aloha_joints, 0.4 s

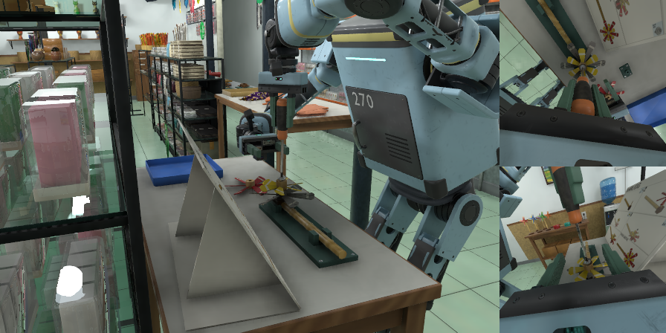R joints 45 50 -52 113 -39 38 -92, 378 -60 150, 2 100 0, 100 -2 0, 70. L joints 138 13 -106 109 113 -74 131, 379 6 242, 2 1 -100, 68 -73 0, 29. Torso joints 460. Base. Camera 800 932 432, -32 -90 -29, -94 34 -2
[2.404, 0.234, -1.855, 1.906, 1.967, -1.291, 2.292, 0.26, 0.788, 0.866, -0.906, 1.980, -0.673, 0.669, -1.612, 0.63, 0.460, 0.000, 0.000, 0.000]

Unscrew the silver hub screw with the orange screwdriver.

[2.382, 0.241, -1.815, 1.894, 1.960, -1.335, 2.101, 0.00, 0.789, 0.866, -0.906, 1.979, -0.673, 0.669, -1.612, 0.63, 0.461, 0.000, 0.000, 0.000]
